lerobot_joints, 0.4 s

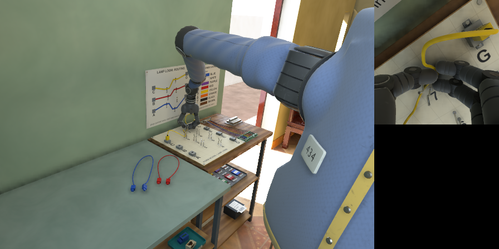R joints 103 64 124 57 46 22 -45, 234 -1186 25, 1 -13 -99, -100 -7 0, 0, tips 0 -10 159, 15 8 161, -15 4 160. Torso joints 739. Base. Camera 399 287 684, -10 -91 -40, -100 9 5
{"j1.pos": 102.7, "j2.pos": 63.7, "j3.pos": 123.9, "j4.pos": 57.3, "j5.pos": 46.1, "j6.pos": 21.9, "j7.pos": -45.2, "grip.pos": 0, "thumb_x.pos": 0.0, "thumb_y.pos": -10.1, "thumb_z.pos": 159.3, "index_x.pos": 15.2, "index_y.pos": 7.6, "index_z.pos": 160.6, "middle_x.pos": -15.2, "middle_y.pos": 3.8, "middle_z.pos": 160.4, "t1.pos": 738.5, "forward.pos": 0.0, "left.pos": 0.0, "turn_left.pos": 0.0}

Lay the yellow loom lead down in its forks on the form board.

{"j1.pos": 102.6, "j2.pos": 63.7, "j3.pos": 124.1, "j4.pos": 57.2, "j5.pos": 46.1, "j6.pos": 22.0, "j7.pos": -45.2, "grip.pos": 15, "thumb_x.pos": 0.0, "thumb_y.pos": -24.4, "thumb_z.pos": 159.0, "index_x.pos": 15.2, "index_y.pos": 21.9, "index_z.pos": 160.3, "middle_x.pos": -15.2, "middle_y.pos": 21.3, "middle_z.pos": 159.9, "t1.pos": 738.5, "forward.pos": 0.1, "left.pos": 0.0, "turn_left.pos": 0.0}
